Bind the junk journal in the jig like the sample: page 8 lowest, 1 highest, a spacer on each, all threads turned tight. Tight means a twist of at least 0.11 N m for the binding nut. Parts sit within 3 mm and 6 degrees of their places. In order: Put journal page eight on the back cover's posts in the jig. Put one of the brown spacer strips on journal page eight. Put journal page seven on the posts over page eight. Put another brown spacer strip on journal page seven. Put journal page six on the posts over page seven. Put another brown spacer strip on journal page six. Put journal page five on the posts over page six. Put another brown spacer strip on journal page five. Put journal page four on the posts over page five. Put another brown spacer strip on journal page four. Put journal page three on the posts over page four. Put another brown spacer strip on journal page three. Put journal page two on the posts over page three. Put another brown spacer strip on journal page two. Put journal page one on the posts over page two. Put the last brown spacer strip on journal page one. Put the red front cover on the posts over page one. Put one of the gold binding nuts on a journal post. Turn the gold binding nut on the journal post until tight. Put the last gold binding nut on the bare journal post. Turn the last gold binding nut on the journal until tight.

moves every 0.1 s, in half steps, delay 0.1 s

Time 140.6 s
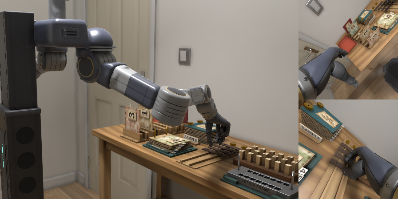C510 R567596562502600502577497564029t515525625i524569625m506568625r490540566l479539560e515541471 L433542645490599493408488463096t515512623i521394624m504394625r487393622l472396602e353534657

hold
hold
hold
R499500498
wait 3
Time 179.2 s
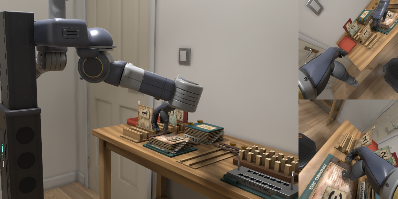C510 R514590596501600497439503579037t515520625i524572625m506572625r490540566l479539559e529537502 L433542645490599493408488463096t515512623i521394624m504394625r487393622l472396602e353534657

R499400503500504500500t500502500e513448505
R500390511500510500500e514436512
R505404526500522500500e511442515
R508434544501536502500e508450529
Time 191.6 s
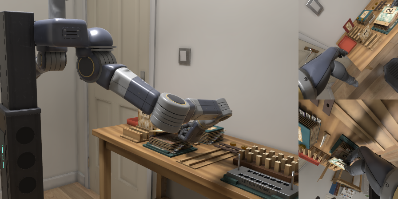C510 R533586572436503577500600496000t516541623i524553625m509554625r491534565l479540552e515546474 L433542645490599493408488463096t515512623i521394624m504394625r487393622l472396602e353534657

R498508501
R498502501496500495500
R498494501491500493500
R496490502490500491500
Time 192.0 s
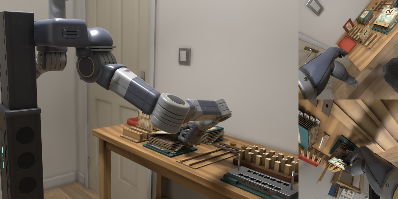C510 R533586573436507577502600493000t516541623i524553625m509554625r491534565l479540552e515545474 L433542645490599493408488463096t515512623i521394624m504394625r487393622l472396602e353534657

R496492502492500492500e510476498
R497496499496500495500
hold
hold
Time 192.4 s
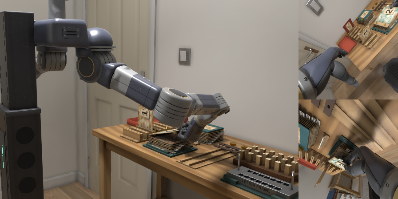C510 R533586573437512577506599489000t516541623i524553625m509554625r491534565l479540552e517542474 L433542645490599493408488463096t515512623i521394624m504394625r487393622l472396602e353534657

Rt501514495i498493498m498493497r500499501
R497498499497500499500t500499500i500499500m500499500r500500501
R497498499494500496500t500499500i500501500m500501500r500500499
R498498501492500492500t500498499i500503499m500503499r500501499
R500496500489500489500t500497499i500505499m500504499
R499494498484500487500t500492500i500508500m500509500r500502500l500499502
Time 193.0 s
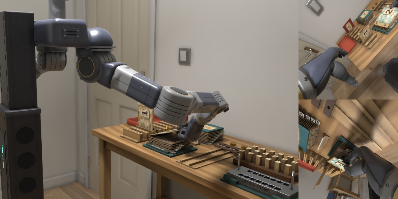C510 R533586573438519576510598484003t516538623i525556625m509556625r491534564l479540552e518538474 L433542645490599493408488463096t515512623i521394624m504394625r487393622l472396602e353534657

R503496492483500485500t499487501i500512500m499512500l500499503
R507498486484500487500m498509500
R514500481490500491500i499505501r500502500l500501504
R519500479498496494500m498501501l500500503
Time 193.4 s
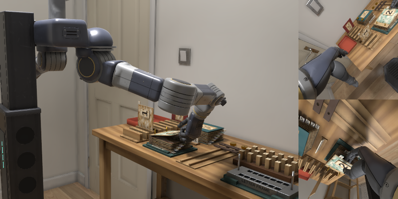C510 R534586572440532573519595473025t515527624i525567625m508568625r491536564l479539554e520533474 L433542645490599493408488463096t515512623i521394624m504394625r487393622l472396602e353534657

R524492485502486490500i499500500l500500503
R530480494505474485500r499503502l500499503
R536468504508462477500e524474531
R543462508509454470500r500501501
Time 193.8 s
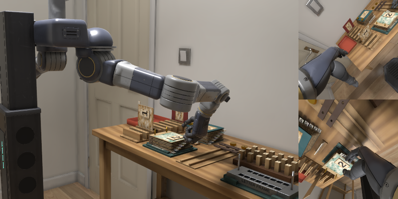C510 R539584568435537566529593476029t515525624i523568625m506569626r491538565l479539559e521531475 L433542644490599493408488463096t515512623i521394624m504394625r487393622l472396602e353534657

R543472510509454466500r500501500
R543486508510456463500
R543494508510458463500
R540496507510460461500e511488521
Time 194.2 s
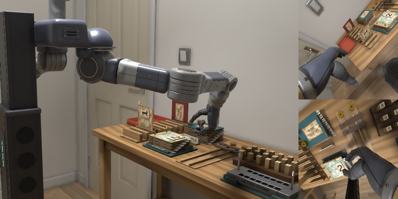C510 R549579570427551545556583497029t515525624i523568625m506569626r490540566l479539560e525527482 L433542645490599493408488463096t515512623i521394624m504394625r487393622l472396602e353534657

R540494507508462457500
R540494507507464456500
R538494508505466456500
R537494506505468456500
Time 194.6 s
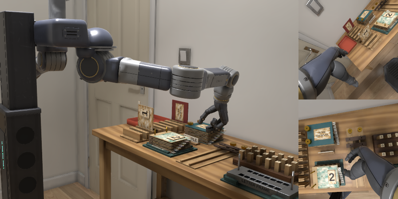C510 R559579571435571528576561522029t515525624i523569625m506569626r490540566l479539560e527525485 L433542645490599493408488463096t515512623i521394624m504394625r487393622l472396602e353534657

R537496506502468454500e498492496
R536496504499470452500e501486497
R535496507498472453500
R535498505497472451500
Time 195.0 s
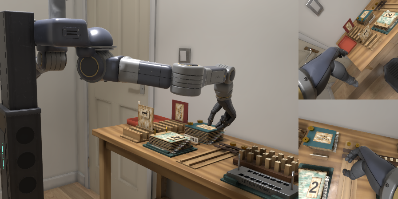C510 R569579572458589515584533543029t515525624i523569625m506569626r490540566l479539560e527523485 L433542645490599493408488463096t515512623i521394624m504394625r487393622l472396602e353534657

R533508506494474450500
R531528506491476454500
R524558505492482465500e501518508
R516578502494488476500e500532511
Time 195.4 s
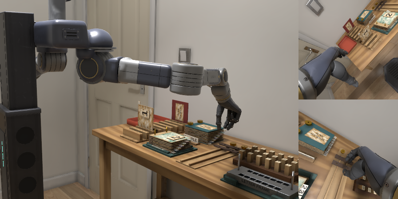C510 R578582573491599505580505560029t515525624i523569625m506569626r490540566l479539560e527523484 L433542645490599493408488463096t515512623i521394624m504394625r487393622l472396602e353534658

R506566500496494486500e499532509
R500540500
R499516498
hold
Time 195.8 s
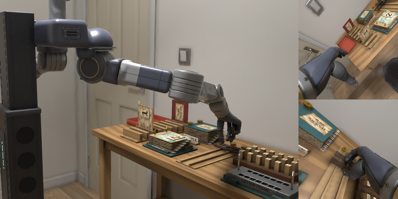C510 R581596574502600501577498564029t515525624i523569625m506569626r490540566l479539560e527529486 L433542645490599493408488463096t515512623i521394624m504394625r487393622l472396602e353534657

hold
hold
hold
R499504498
R499510498
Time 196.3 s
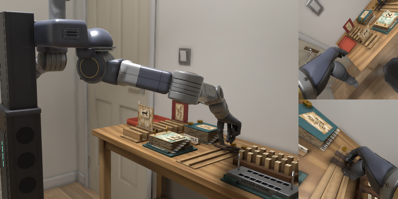C510 R581596574502600501577498564029t515525624i523569625m506569626r490540566l479539560e527529486 L433542645490599493408488463096t515512623i521394624m504394625r487393622l472396602e353534657

R497516497
R497520497
R499520498
R497518499
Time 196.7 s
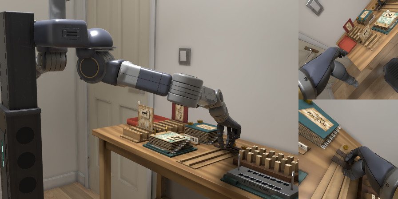C510 R581600573502600501577498564029t515525624i523569625m506569626r490540566l479539560e526531486 L433542645490599493408488463096t515512623i521394624m504394625r487393622l472396602e353534657

R494512496
R492508492
R492504492
R494502496
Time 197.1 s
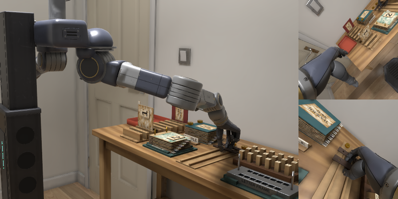C510 R580603572502600501577498564029t515525624i523569625m506569626r490540566l479539560e526533486 L433542645490599493408488463096t515512623i521394624m504394625r487393622l472396602e353534657

R495500498
hold
hold
hold
Rt500504500i500496500m500494499
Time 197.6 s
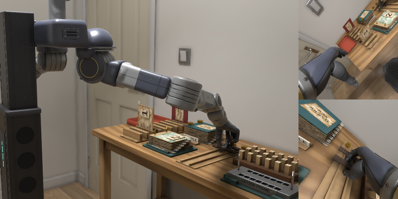C510 R579603572502600501577498564029t515525624i523569625m506569626r490540566l479539560e525534485 L433542645490599493408488463096t515512623i521394624m504394625r487393622l472396602e353534657

hold
Ri500496500m500495500
Rt500503500i500496500m500496500
Rt500499500i500496500m500496500
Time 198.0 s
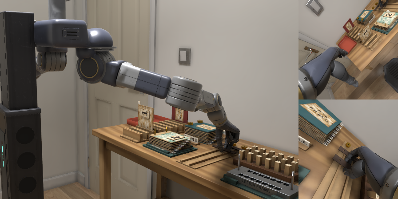C510 R579603572502600501577498564021t515528624i523564625m506563625r490540566l479539560e525534485 L433542645490599493408488463096t515512623i521394624m504394625r487393622l472396602e353534657

Ri500499500m500499500
Rt500506499i500499499m500499499r500500499l500500499
Rt501512497i500498499m500497498r500500497l501500497
Rt501514497i499495499m500495498
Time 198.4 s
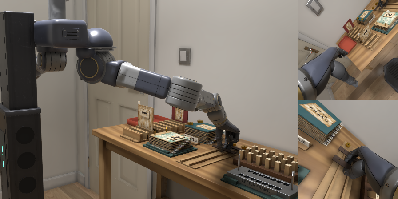C510 R579603572502600501577498564019t515528624i524563625m506562625r490540565l478539559e525534485 L433542645490599493408488463096t515512623i521394624m504394625r487393622l472396602e353534657

Rt501511497i499494498r500500497l501501497
R499492498t501511497i499493498m499493498r500500497l501501497
R499482498r500500497e501486497
R496454500500498500500r500500497l500500498e505468496
